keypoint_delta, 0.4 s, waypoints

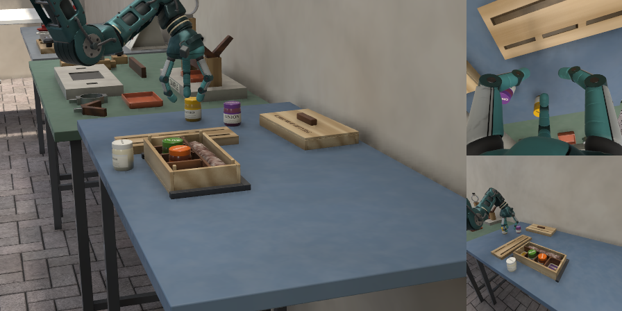R -122 392 1887, 0 100 0, -89 0 47, 56, tips 0 -36 152, 31 18 152, -31 18 152. Base. Camera 491, -1 28 96, 100 2 0

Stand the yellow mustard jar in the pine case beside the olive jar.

R507511639506501508491500497t500501500i500500500m500500500 B500500500
